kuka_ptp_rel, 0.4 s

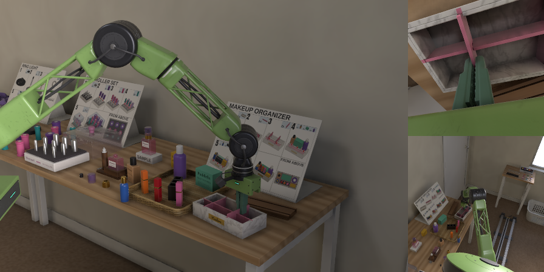R joints 5 50 84 0 46 -47, 976 -83 33, 0 0 -100, -67 74 0, 3. Torso joints 552. Base. Camera 832 -1494 745, 2 95 -31, 100 -2 0

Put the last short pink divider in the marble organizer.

PTP_REL {A1 0.00, A2 0.49, A3 0.22, A4 0.00, A5 -0.71, A6 0.00}
GRIP(0.0)
